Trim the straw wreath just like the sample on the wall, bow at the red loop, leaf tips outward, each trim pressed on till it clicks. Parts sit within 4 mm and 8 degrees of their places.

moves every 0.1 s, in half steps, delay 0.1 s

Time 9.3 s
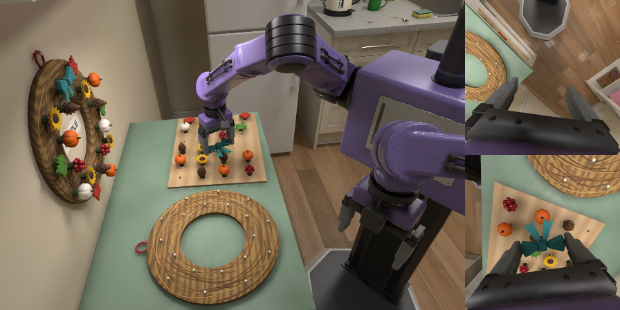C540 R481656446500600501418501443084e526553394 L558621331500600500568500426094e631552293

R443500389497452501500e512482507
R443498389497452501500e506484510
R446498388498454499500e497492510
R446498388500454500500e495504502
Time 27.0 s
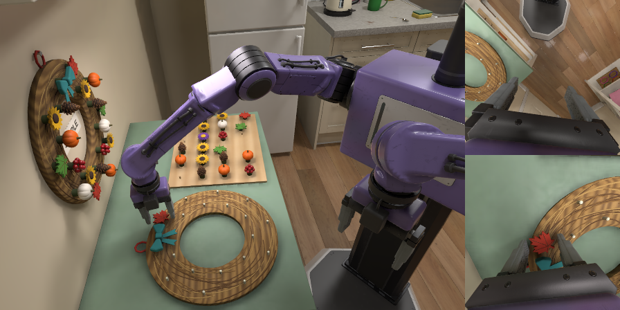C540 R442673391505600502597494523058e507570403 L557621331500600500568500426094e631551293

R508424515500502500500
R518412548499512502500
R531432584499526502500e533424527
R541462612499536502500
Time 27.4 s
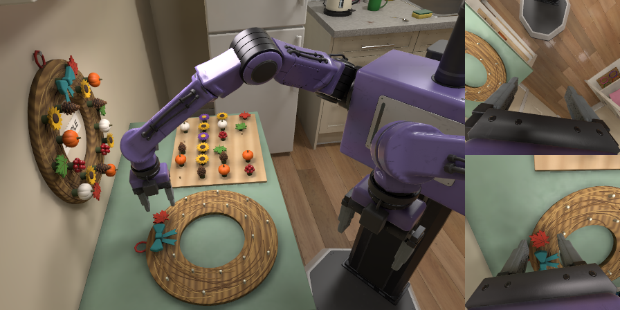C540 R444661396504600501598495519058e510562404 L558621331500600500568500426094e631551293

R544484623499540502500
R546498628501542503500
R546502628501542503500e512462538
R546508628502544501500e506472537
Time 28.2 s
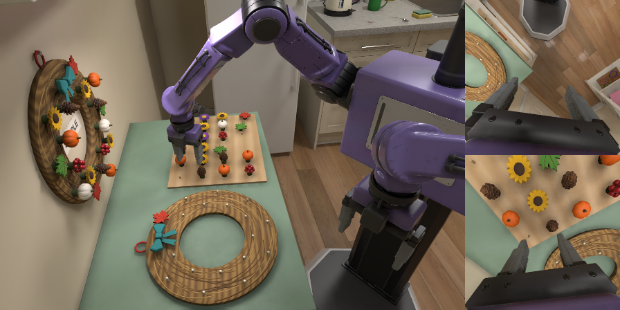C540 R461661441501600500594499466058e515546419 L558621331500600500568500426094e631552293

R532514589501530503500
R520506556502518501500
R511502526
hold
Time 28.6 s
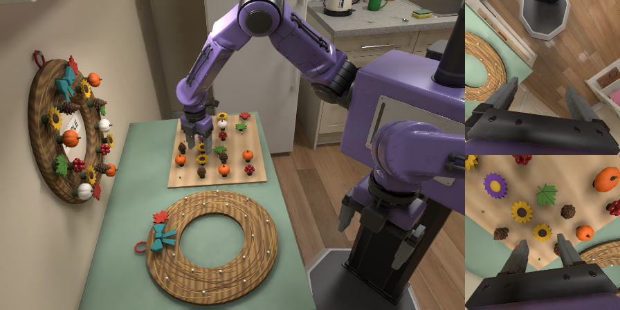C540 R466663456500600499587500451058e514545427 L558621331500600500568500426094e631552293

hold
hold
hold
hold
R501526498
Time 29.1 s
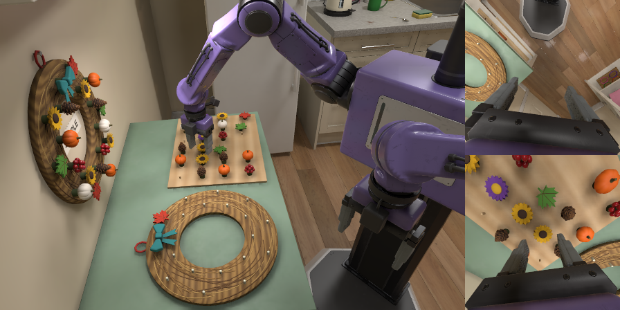C540 R466663456500600500587500451058e513545427 L558621331500600500568500426094e631551293

R501552498
R501566498
R500558500
R500540500
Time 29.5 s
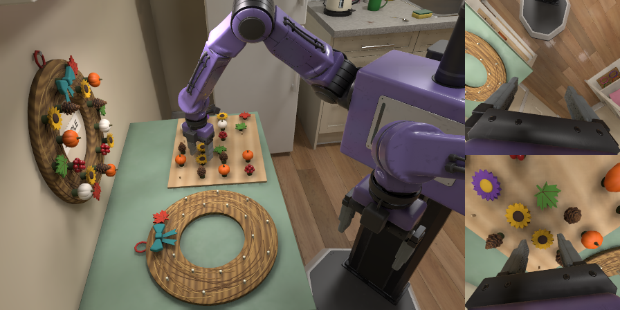C540 R466672456500600500587500451058e510549429 L557621331500600500568500426094e631551293

R502524501
R501510498
hold
hold
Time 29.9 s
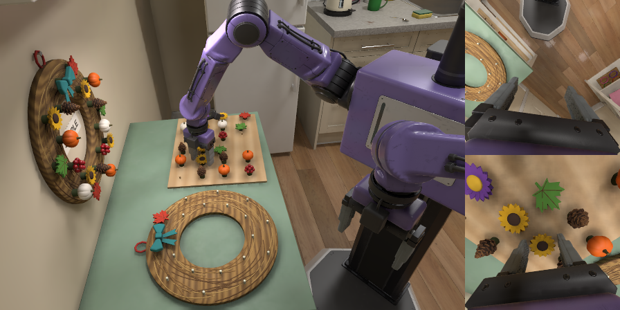C540 R466676456500600500587500451058e507552431 L558621331500600500568500426094e631551293

hold
R500498500500502500460
R500498500500502500460
R500498500500500500460
R500498500500500500490
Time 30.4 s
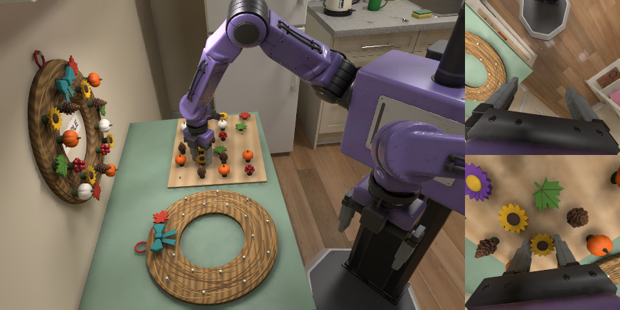C540 R466676456500600500587500450045e507552430 L558621331500600500568500426094e631551293

R500498500500500500490
R500500500500500500490
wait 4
R502466501e517482484
R500430496
R496402473500504500500
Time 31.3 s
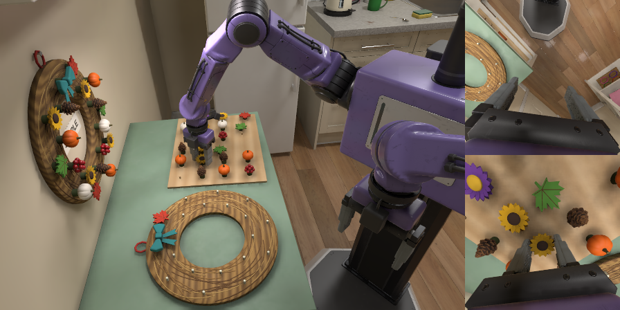C540 R466675456500600500587500450045e507551430 L557621331500600500568500426094e631552293

R495402445500508500500
R488428410500510500500
R483462385501514498500e538496423
R480488370501516498500e527514419
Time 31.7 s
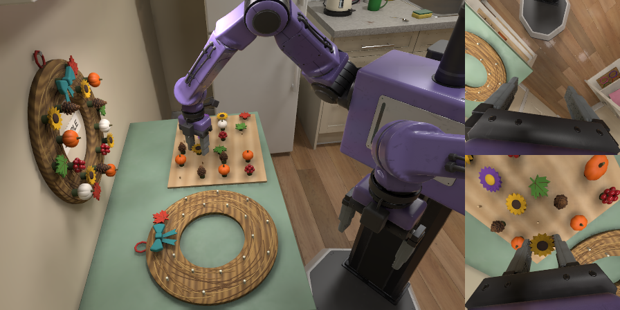C540 R465658447499600500585501447045e518543421 L558621331500600500568500426094e631551293

R480500365500516500500e522522423
R481504364498516499500e519524433
R483506365498516499500e516530439
R482508366498516499500e515534442
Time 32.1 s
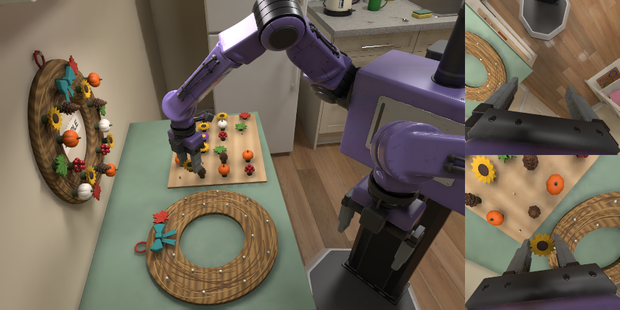C540 R461657424500600501579501439045e522546407 L557621331500600500568500426094e631551293

R480510370497514501500e513536446
R484508388497512501500e509532457
R488506415499510502500
R494502452
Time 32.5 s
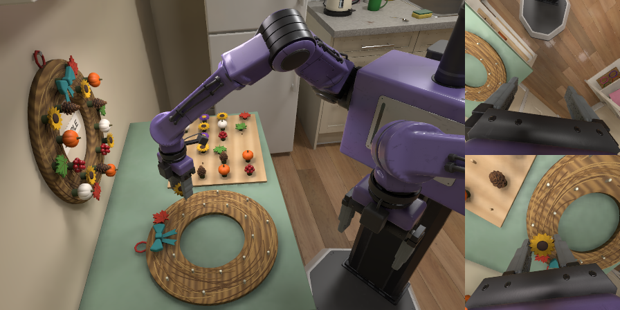C540 R457658400500600500573500432045e524553396 L557621331500600500568500426094e631551293

R497500480
hold
R500500500
hold
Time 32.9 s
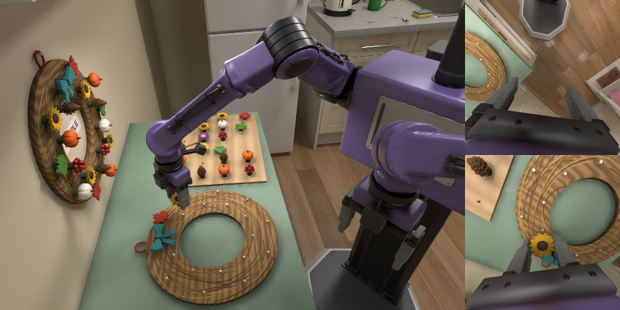C540 R457659394500600500571501430045e525554394 L558621331500600500568500426094e631552293

hold
hold
R502534501499500497500
R504564502
R504574502
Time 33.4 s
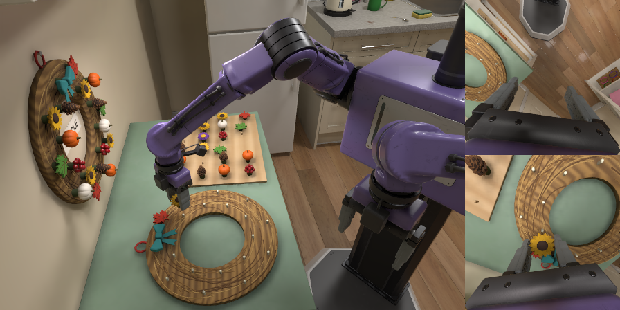C540 R457662394501600500571500430045e524555394 L558621331500600500568500426094e631552293

R502558501
R502540501
R502530501
R502528501
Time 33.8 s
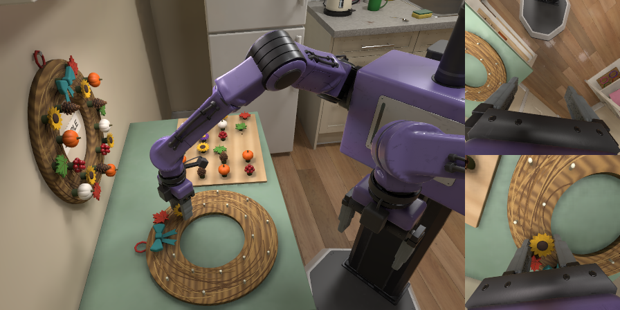C540 R457671394501600500571499430045e520560394 L558621331500600500568500426094e631551293

R498518499
hold
hold
hold
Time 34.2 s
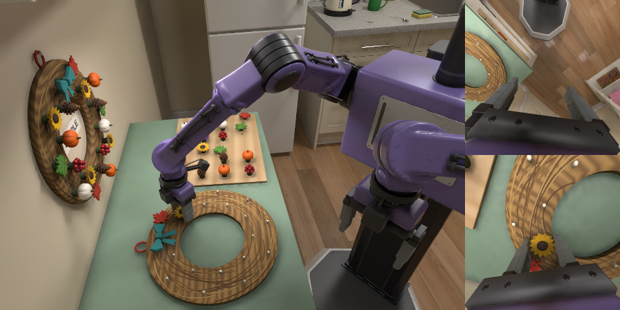C540 R457673394500600500571500430045e519562394 L558621331500600500568500426094e631552293

hold
R498502499
R500496500
R500494500
hold
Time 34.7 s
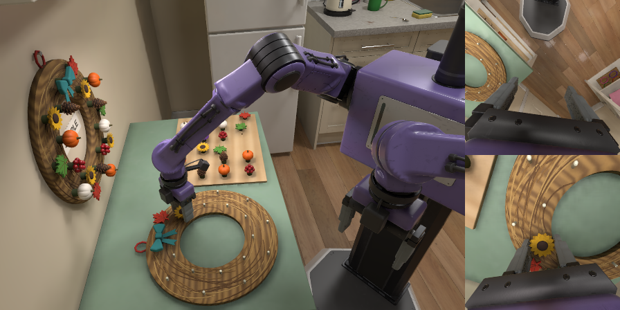C540 R457673394500600500571500430045e519561394 L558621331500600500568500426094e631552293

hold
hold
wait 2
R500498500
R500500500498500499514
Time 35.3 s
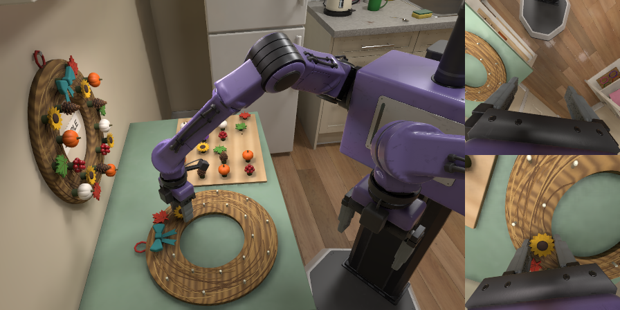C540 R457673394500600500571500430045e519561394 L557621331500600500568500426094e631552293

R500500500498500499512
hold
hold
hold
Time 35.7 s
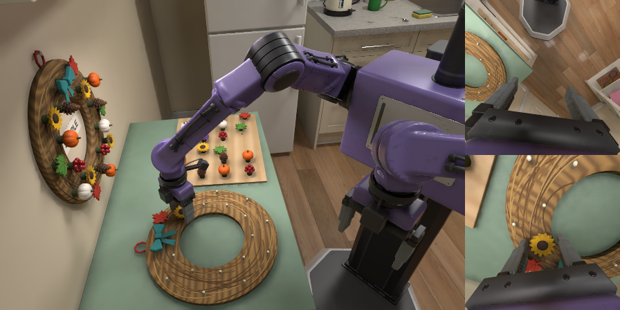C540 R457673394500600500571500430057e519561394 L558621331500600500568500426094e631551293

hold
R502474501e513488498
R501446507e521472502
R495422531e522456514
R492422563500502500494
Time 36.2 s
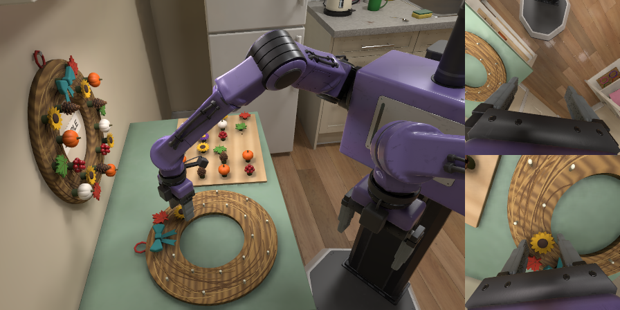C540 R457669395500600499571499430057e521559394 L557621331500600500568500426094e631552293

R486446596
R480474616
R477496626
R478504628e460498554
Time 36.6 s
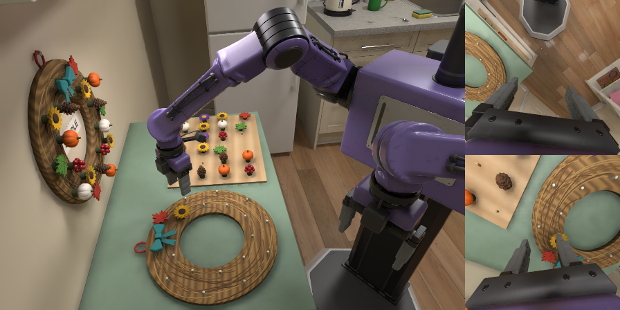C540 R455658409500600499571499429051e520551401 L558621331500600500568500426094e631551293

R479510627
R480516625
R479522627502500501500
R481524623
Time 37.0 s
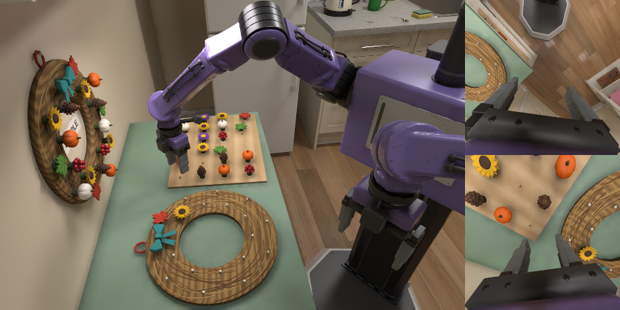C540 R451659432500600499571499430051e513552412 L558621331500600500568500426094e631551293

R482518603
R488510579e476516537
R492502545e489512517
R497500519e495506504
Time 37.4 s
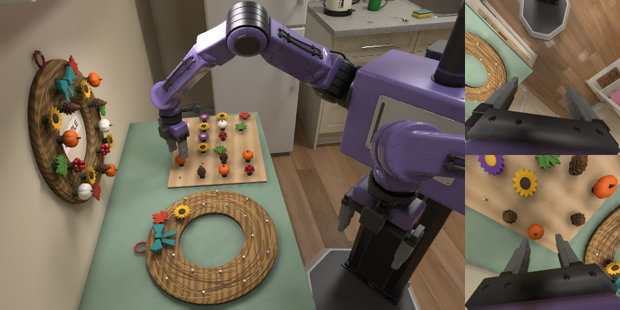C540 R448663452501600499571499429051e506555424 L557621331500600500568500426094e631551293

R498498504502500501500
hold
hold
hold
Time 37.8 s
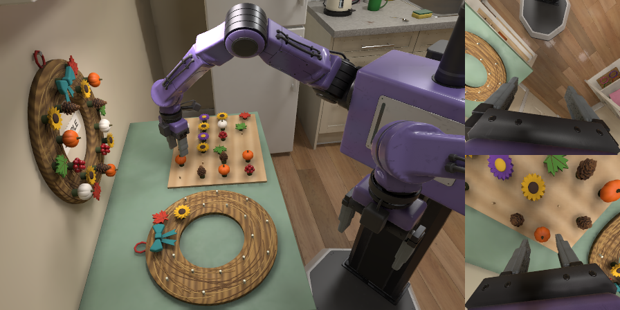C540 R448663455500600500571500430051e506555424 L558621331500600500568500426094e631551293

hold
R502520501
R502542501
R501556503
R499552502
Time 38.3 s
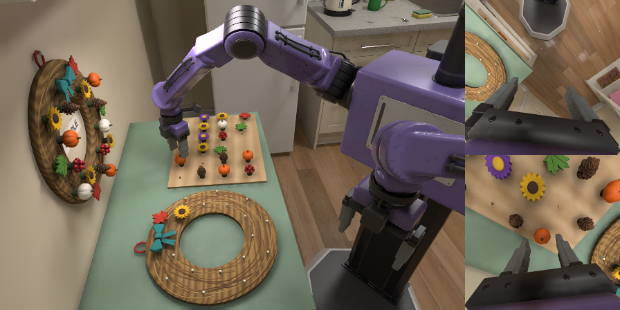C540 R448666455500600500571500429051e504557425 L558621331500600500568500426094e631551293

R500538500
R501522498
R503510499
R502504501
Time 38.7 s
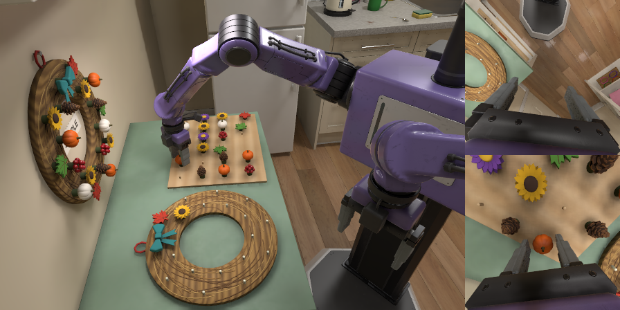C540 R448674455500600500571500430051e502561426 L557621331500600500568500426094e631551293

hold
hold
hold
R500498500500500500460
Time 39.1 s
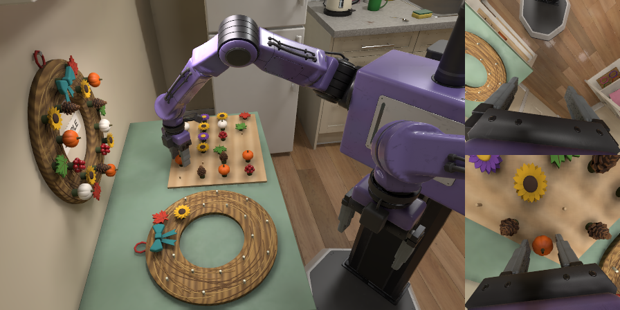C540 R448675455500600500571500430051e501562426 L557621331500600500568500426094e631551293

R500496500500500500460
R500498500500500500462
hold
hold
R500472500
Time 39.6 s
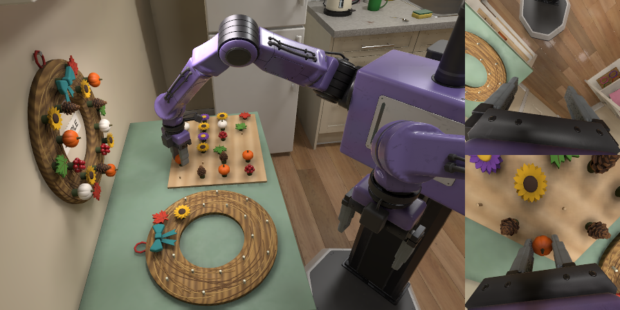C540 R448674455500600500571500430038e501561426 L558621331500600500568500426094e631551293

R502442496
R505410482e539448477
R511402461e549446462
R518422428
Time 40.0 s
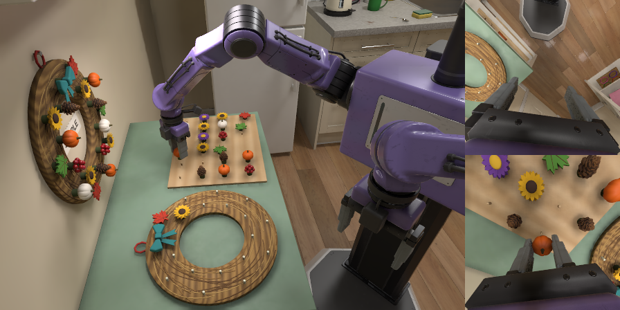C540 R448663453500600500571500430037e505556425 L557621331500600500568500426094e631551293

R523452399
R527484379
R528500374
R528508374e540502433
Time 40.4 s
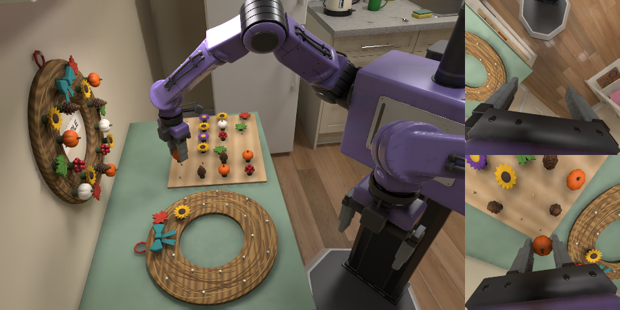C540 R452655435500600501571500429038e514549414 L558621331500600500568500426094e631552293

R529510380
R525508396
R519504422
R510502455
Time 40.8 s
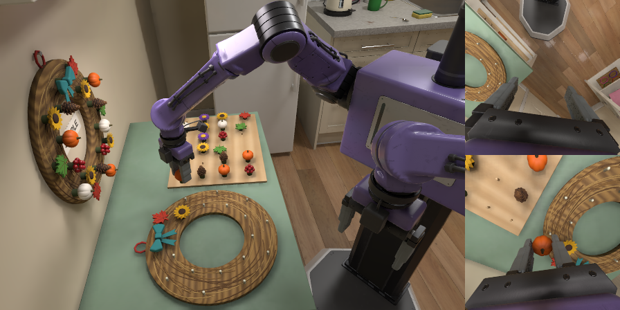C540 R457657414500600501571500429038e521550403 L558621331500600500568500426094e631552293

R503500481
hold
R501500498
hold
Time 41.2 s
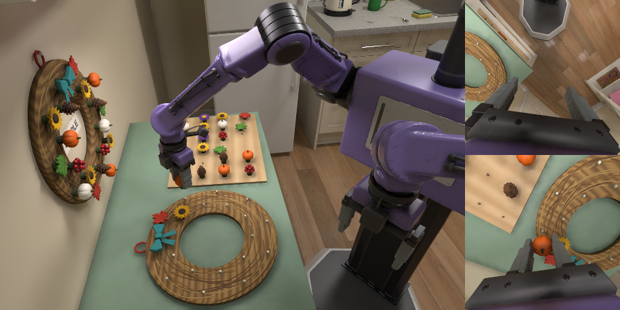C540 R457657410500600500571500429037e523550401 L557621331500600500568500426094e631552293

hold
hold
hold
R499534502
R499566502502498501500
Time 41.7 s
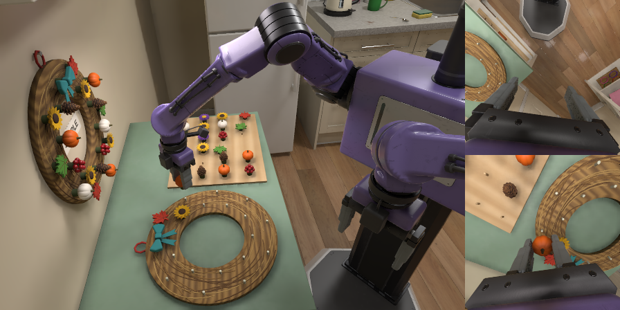C540 R457657410500600500571500430037e523550401 L558621331500600500568500426094e631552293

R500576500e473540488
R497558501501500503500
R500540500
R502530501
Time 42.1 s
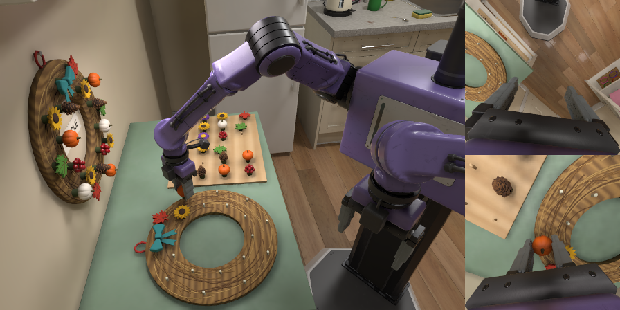C540 R457668410500600501571501430037e518556399 L557621331500600500568500426094e631552293

R502526501
hold
R500510500
hold
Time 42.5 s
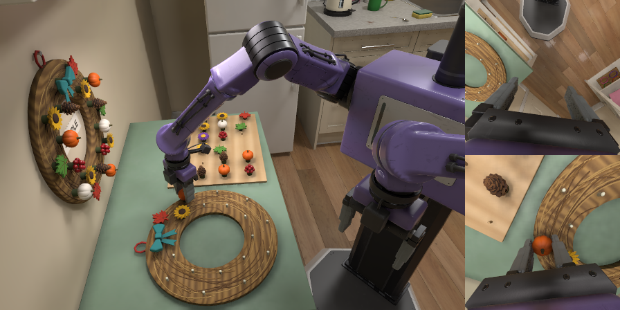C540 R457671410499600500571501430038e516558400 L558621331500600500568500426094e631552293

hold
hold
R500502500
R500496500
R500494500
